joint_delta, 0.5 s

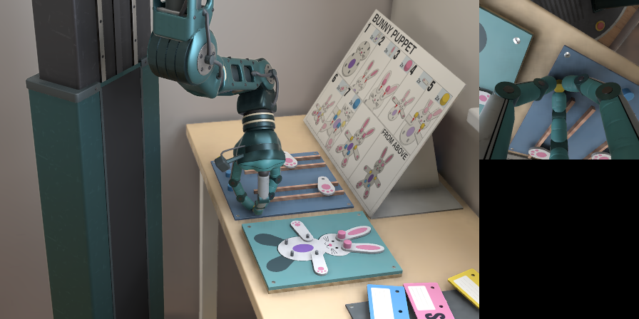R joints -89 -11 80 -26 -100 -39, 129 149 17, 0 0 -100, -66 76 0, 10, tips 0 -13 152, 11 7 152, -12 7 152. Torso joints 835. Base. Camera 722 -1007 831, -42 77 -48, 87 49 3

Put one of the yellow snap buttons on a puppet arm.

R618454615440493366490t500504499i496497498m504497498 B500500500
